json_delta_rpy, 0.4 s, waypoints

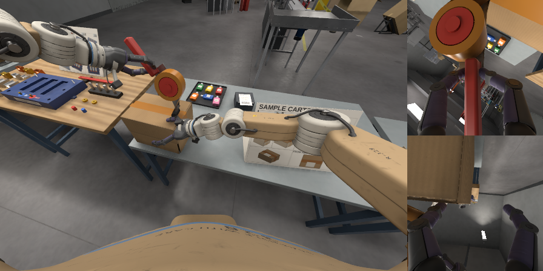R 453 171 206, 30 84 -45, -95 31 -5, 104, tips 0 -60 146, 0 60 147. L 589 199 392, 60 -60 -53, 24 77 -60, 15, tips 0 13 144, 0 -19 147. Base. Head 0 52. Camera 93 1 636, 61 0 -79, 0 -100 0

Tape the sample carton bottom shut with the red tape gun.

{"right": {"position": {"x": -2.3, "y": -0.8, "z": -12.8}, "rotation": {"roll": -0.3, "pitch": 3.4, "yaw": 0.5}, "grip": 0.71, "thumb": {"thumb_x": 0.0, "thumb_y": 5.1, "thumb_z": 0.9}, "index": {"index_x": 0.0, "index_y": -0.6, "index_z": 0.1}}, "left": {"position": {"x": 3.3, "y": 8.7, "z": 80.5}, "rotation": {"roll": -5.4, "pitch": 1.0, "yaw": -0.1}, "grip": 0.00, "thumb": {"thumb_x": 0.0, "thumb_y": -25.6, "thumb_z": -14.7}, "index": {"index_x": 0.0, "index_y": 44.8, "index_z": -28.8}}, "head": {"pan": -0.2, "tilt": 0.1}}
